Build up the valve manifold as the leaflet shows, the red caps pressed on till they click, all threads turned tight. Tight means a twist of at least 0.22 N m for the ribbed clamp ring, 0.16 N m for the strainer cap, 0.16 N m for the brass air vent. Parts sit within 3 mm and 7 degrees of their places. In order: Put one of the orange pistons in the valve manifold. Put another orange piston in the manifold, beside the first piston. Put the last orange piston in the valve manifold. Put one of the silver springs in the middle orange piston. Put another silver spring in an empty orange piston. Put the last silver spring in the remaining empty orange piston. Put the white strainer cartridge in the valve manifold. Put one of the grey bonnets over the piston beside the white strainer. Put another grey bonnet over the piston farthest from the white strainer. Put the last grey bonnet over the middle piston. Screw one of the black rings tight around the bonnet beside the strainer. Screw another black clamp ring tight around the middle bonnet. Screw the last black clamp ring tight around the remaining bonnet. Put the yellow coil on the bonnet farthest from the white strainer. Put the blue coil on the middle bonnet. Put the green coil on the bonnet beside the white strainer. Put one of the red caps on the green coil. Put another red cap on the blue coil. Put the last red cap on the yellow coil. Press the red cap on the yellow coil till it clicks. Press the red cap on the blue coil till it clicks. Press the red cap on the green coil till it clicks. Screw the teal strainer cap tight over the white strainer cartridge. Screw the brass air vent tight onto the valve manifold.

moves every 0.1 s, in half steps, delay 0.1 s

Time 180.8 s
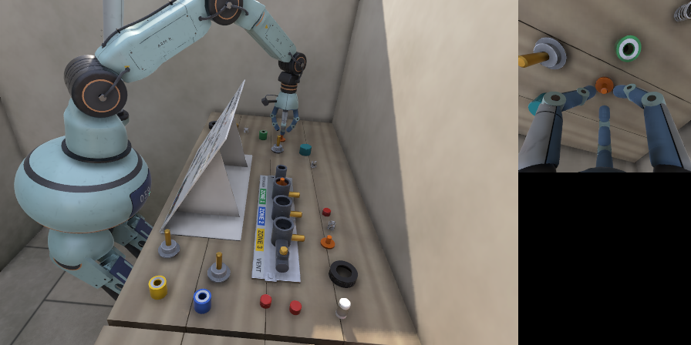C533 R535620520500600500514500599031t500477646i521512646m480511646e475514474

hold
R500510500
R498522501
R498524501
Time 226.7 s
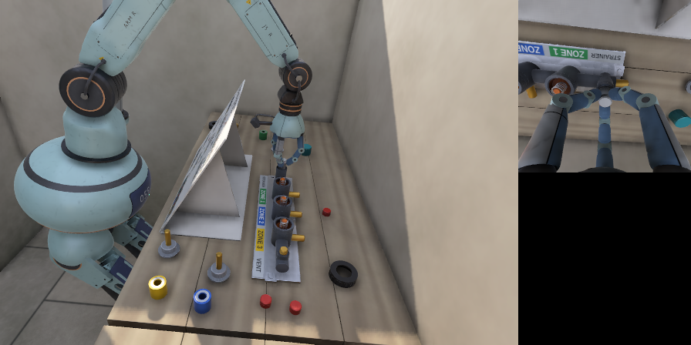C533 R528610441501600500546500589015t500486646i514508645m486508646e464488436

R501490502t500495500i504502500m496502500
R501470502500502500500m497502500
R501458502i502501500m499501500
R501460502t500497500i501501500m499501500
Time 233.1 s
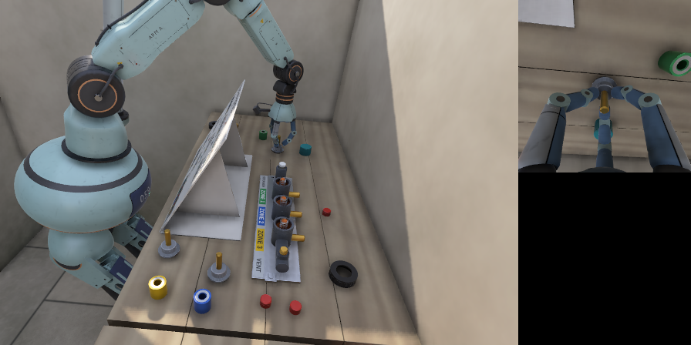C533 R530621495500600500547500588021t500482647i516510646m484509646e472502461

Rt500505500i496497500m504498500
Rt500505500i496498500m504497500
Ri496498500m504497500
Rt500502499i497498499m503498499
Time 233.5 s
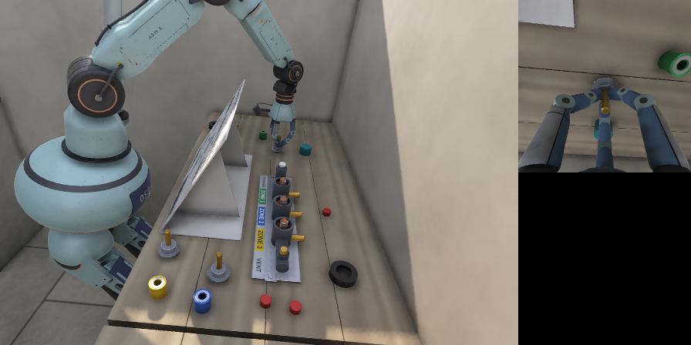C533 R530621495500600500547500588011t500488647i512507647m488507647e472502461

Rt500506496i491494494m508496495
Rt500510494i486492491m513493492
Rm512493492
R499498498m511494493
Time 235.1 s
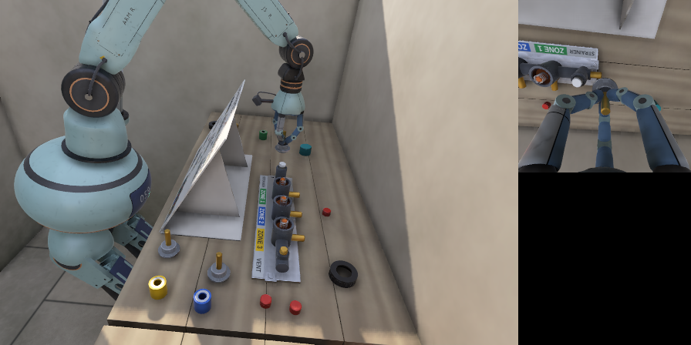C533 R528599453501600501547499588007t500490645i511506646m490505645e459485440

R498498404
R498504404i487491492m511494493
R495510413t500509495i488492492
R497512428t500511494i486490491m513493492
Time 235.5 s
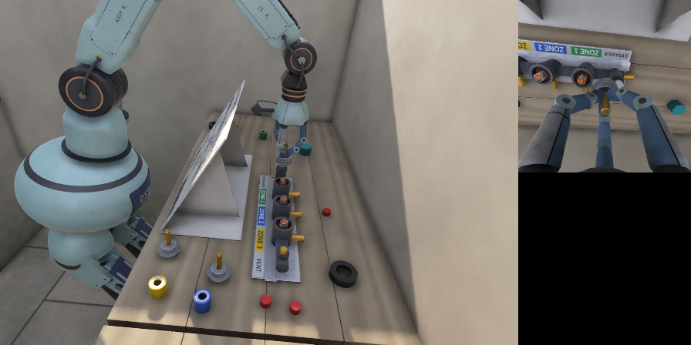C533 R527599432500600501547499589007t500490646i511506646m490505645e457484433

R498514451t500509495i488492492m510495494
R499512470
R500506485
hold
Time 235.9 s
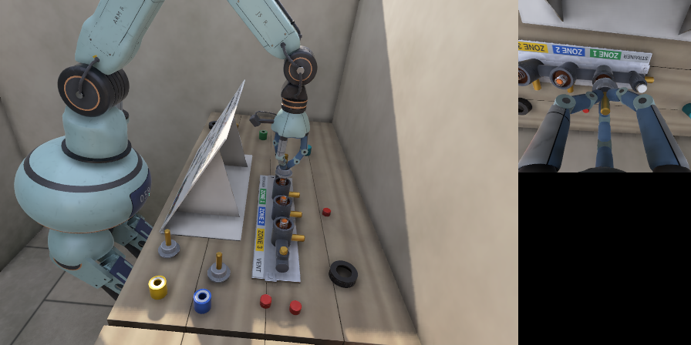C533 R527601422500600500547500588007t500489645i511506646m490505645e458484429

R500500500
hold
hold
R500504500
R500510500
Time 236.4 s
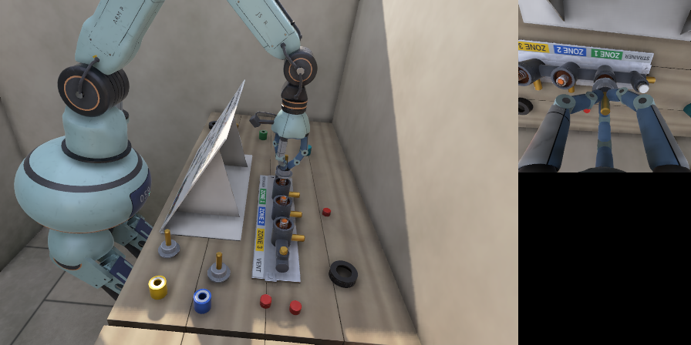C533 R527601422500600500547500589007t500489645i511506646m490505645e458485429

R498522501
R498530501
R500524500
R500514500
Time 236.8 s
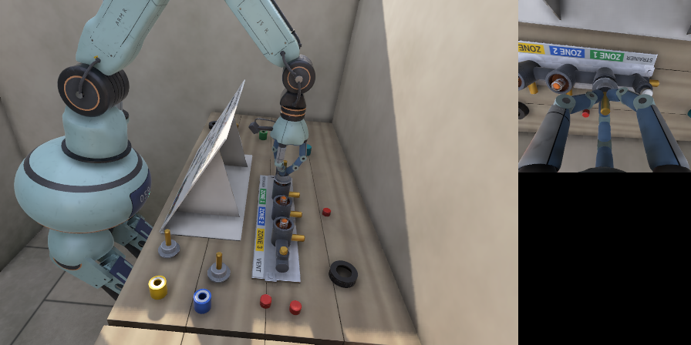C533 R526606422500600500547500589007t500489645i511506646m490505645e461486429

hold
R500502500
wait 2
Rt500505498i494495497m505497498
R500500500500498500500t500501500i499500500m501500500
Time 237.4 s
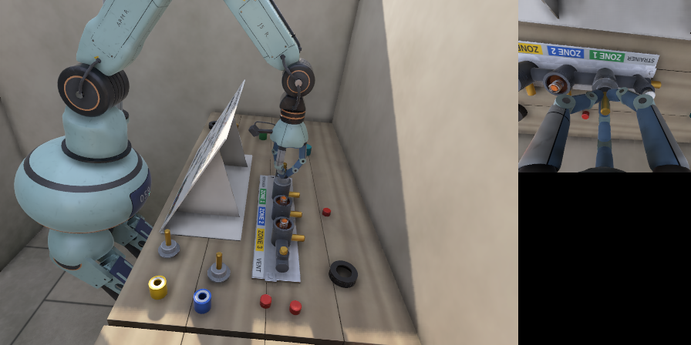C533 R527608422500600500547500589007t500489645i511506646m490505645e462487429

Rt500498500i502501500m498501500
R500494500t500496500i503502500m497502500
R500474500t500490500i508504500m492505500
R499452498t500489500i509505500m492505500
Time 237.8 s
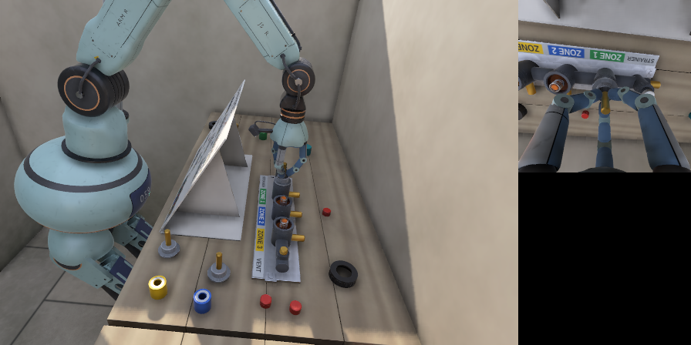C533 R527607422500600500546500589013t500486646i513508646m488507646e461487429

R498440490500502500500t500492500i506503500
R497440475m497502501
R494448453
R490456433t500500501
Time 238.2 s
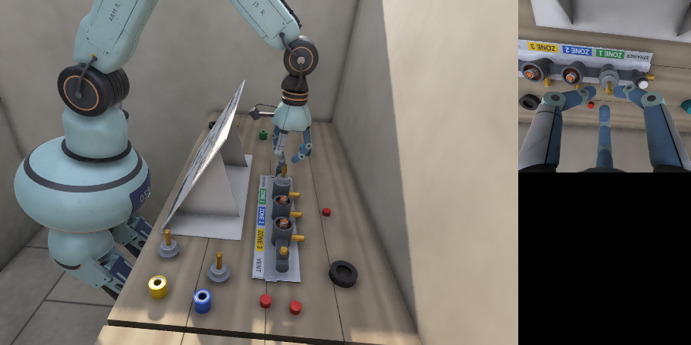C533 R526594418501600500547500589030t500477646i520511646m481511646e455483428

R485466415
R482472406i500500501
R480480402
R479486401
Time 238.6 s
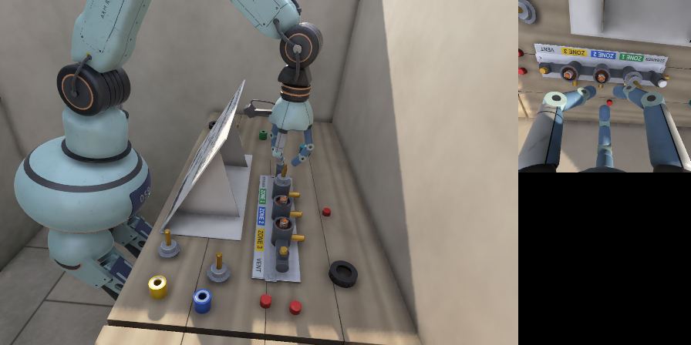C533 R522587400500600500546499589030t500477647i520511646m480511647e451480424

R476494402
R470500404
R462508405
R455516410
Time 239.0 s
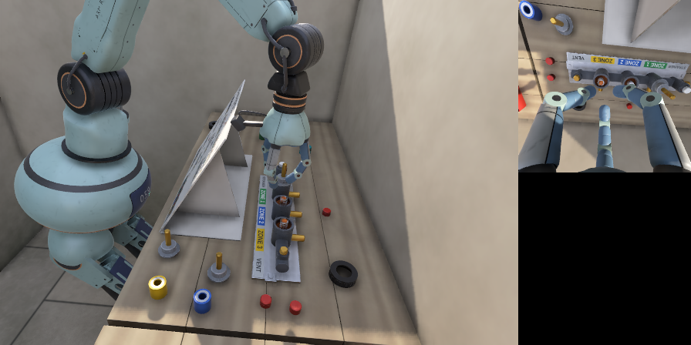C533 R516586378500600501546499589030t500477647i520511647m480511647e450481418

R442526420
R429530431
R415534450
R406536471
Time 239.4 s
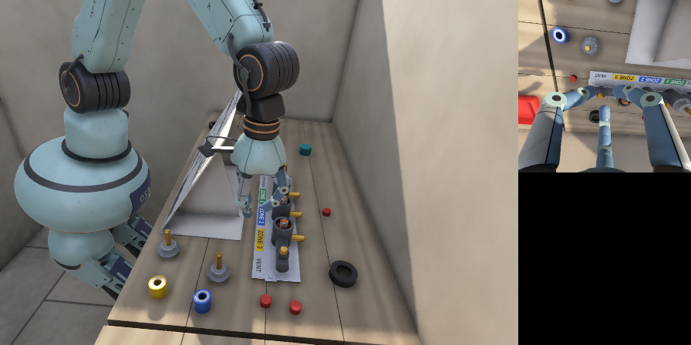C533 R503592362500600500546499589030t500477647i520511647m480511647e448482411

R400538493
R398538509498500501500
R401538521
R404538528
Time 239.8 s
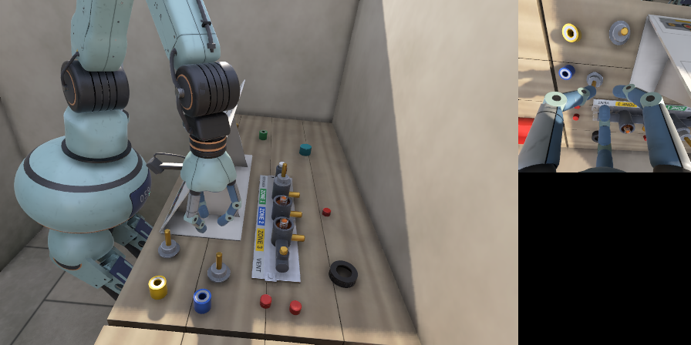C533 R481600361501600500546500589030t500477647i520511647m481511647e442479411

R413536531
R427532527
R450526520
R468522513
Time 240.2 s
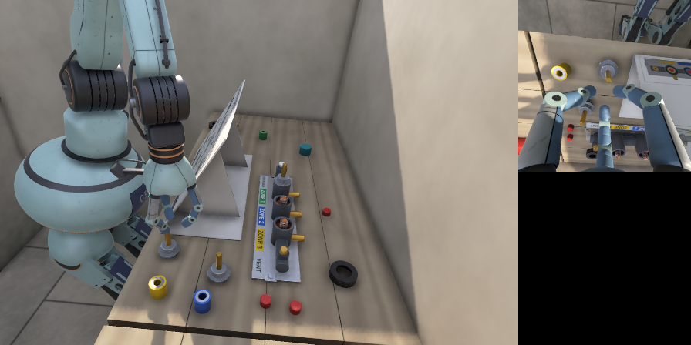C533 R464607367501600500546500589030t500477647i520511647m481511647e437476413

R485512506
R496504501
hold
hold
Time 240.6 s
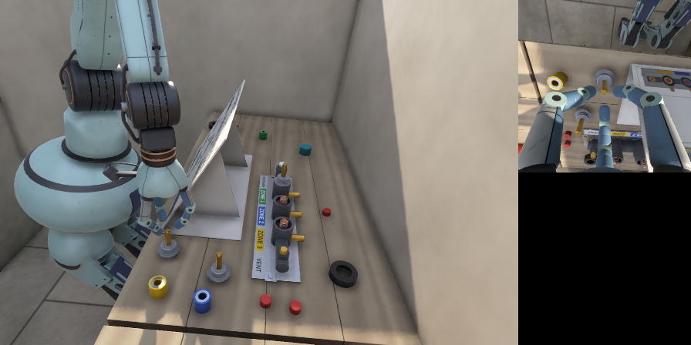C533 R461610368500600499546500589030t500477647i520511647m481511647e437476413

hold
R502512499
R502524499
R500538500
R500546500
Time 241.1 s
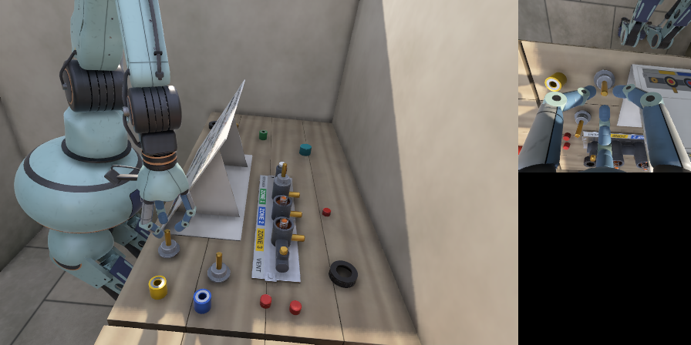C533 R461612368500600500546500589030t500477647i520511647m481511647e438477411

R500540500
R500528500
hold
R500504500
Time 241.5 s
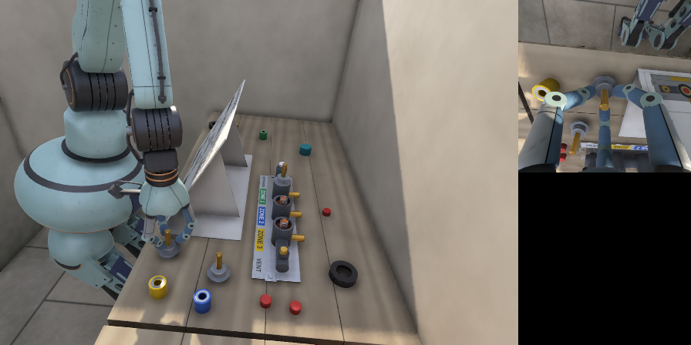C533 R461621368500600500546500589030t500477647i520511647m481511647e443481405

hold
hold
Rt500506500i495497500m505497500
hold
Rt500506500i495497500
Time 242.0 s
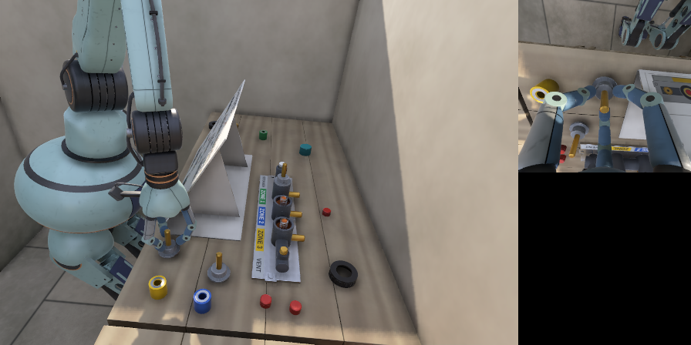C533 R461621368500600500546500589028t500478647i519511647m481511647e443481404

Rt500506500i494497500m505497500
Rt500506500i494497500m505497500
Rt500506500m505497500
Rt500503499i497498499m503499499
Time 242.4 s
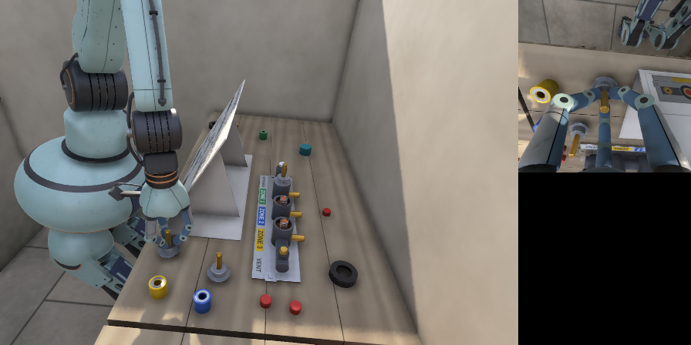C533 R461621368500600500546500589013t500486647i513507647m487507647e443481404

Rt500506497i491495495m508496496
Rt500510494i486491491m512493492
Rt500511494i485491491m513492492
R502496499i486491491
